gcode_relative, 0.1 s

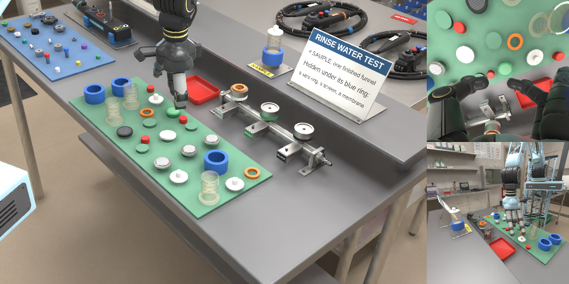R 744 -59 922, 1 1 -100, 77 64 1, 35, tips 0 -30 158, 30 122 160, 0 28 160, -30 124 158. Camera -231 -595 1626, 73 32 -60, 42 -91 4

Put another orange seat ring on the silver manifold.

G91 G1 X-3.8 Y17.5 Z-4.2 A0.0 B-0.1 C-3.6 S34.9
